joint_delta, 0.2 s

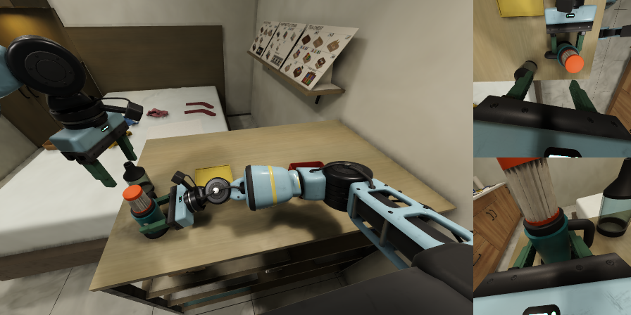R joints 94 17 -93 94 -56 14 -57, 449 172 57, -1 96 -27, 100 1 -1, 61. L joints 146 37 -109 100 114 -86 131, 497 188 205, -1 0 -100, -96 28 1, 73. Torso joints 414. Base. Camera 191 -18 467, 72 -16 -67, -22 -98 0

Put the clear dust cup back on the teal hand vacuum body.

R500500500501500500501486 L480486488436488502530502 B500500500
